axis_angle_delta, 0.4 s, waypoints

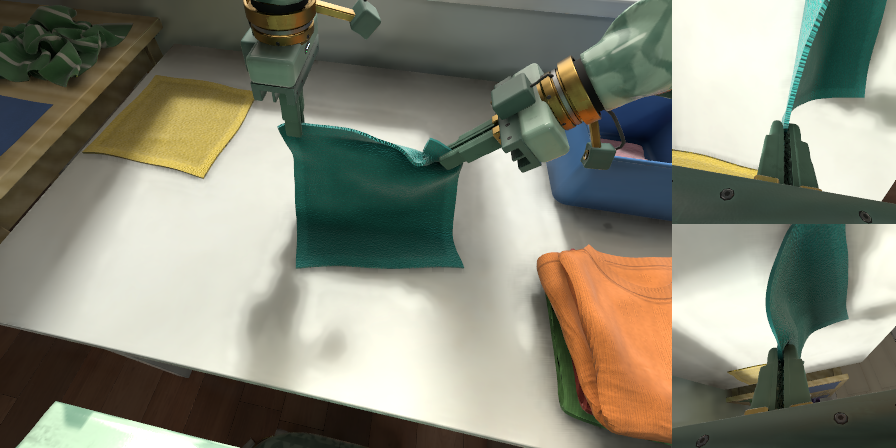R 545 -73 135, -2 65 -76, -100 -1 1, 3. L 546 138 151, -1 0 -100, -100 0 1, 3. Base. Head 12 57. Camera 214 14 449, 53 11 -84, 20 -98 0

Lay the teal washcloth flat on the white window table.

right position: 5.1 0.1 -3.9; rotation: -0.99 -0.11 -0.09 2.8; gripper: 0.4
left position: 5.0 0.1 -4.0; rotation: -0.31 -0.95 -0.02 0.3; gripper: 0.5
base: 0.0 0.0 0.0
